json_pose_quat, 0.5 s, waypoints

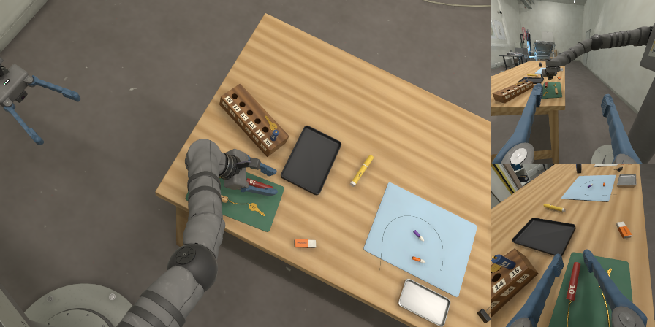R 763 -107 61, 59 -54 -60, -68 -73 0, 44. L 413 335 226, 25 -96 -7, -96 -24 -11, 124. Camera 270 -279 1286, 36 19 -91, 72 -68 14
{"right": {"position": [0.763, -0.107, 0.061], "rotation": [0.162, 0.834, -0.326, 0.415], "gripper": 0.044}, "left": {"position": [0.413, 0.335, 0.226], "rotation": [0.385, 0.553, -0.479, 0.563], "gripper": 0.124}}

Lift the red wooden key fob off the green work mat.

{"right": {"position": [0.762, -0.106, 0.024], "rotation": [0.162, 0.833, -0.326, 0.416]}}
